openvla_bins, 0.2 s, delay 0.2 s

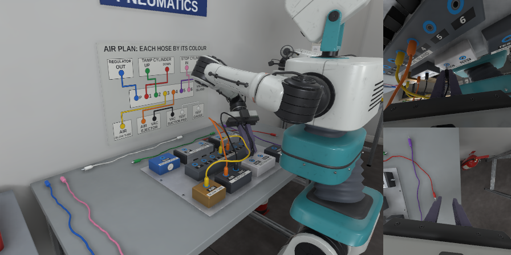R 483 -144 1298, -1 94 33, 86 -16 48, 36. L 228 86 913, 17 87 -46, 97 -7 23, 13. Base. Camera 462, 1 -94 -33

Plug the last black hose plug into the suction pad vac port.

128 128 128 128 128 128 71 129 130 127 128 128 128 0 128 128 128
